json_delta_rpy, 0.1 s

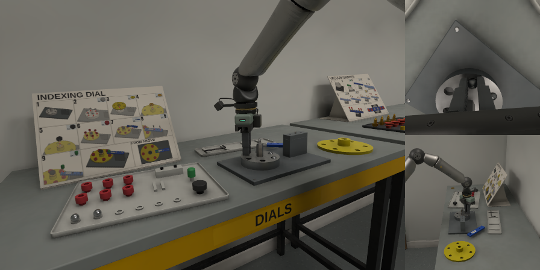R 169 -547 49, 0 1 -100, -73 -69 0, 14. Camera 587 10 260, -42 -88 -22, -89 44 -6

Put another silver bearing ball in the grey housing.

{"arm": {"grip": 0.00}}
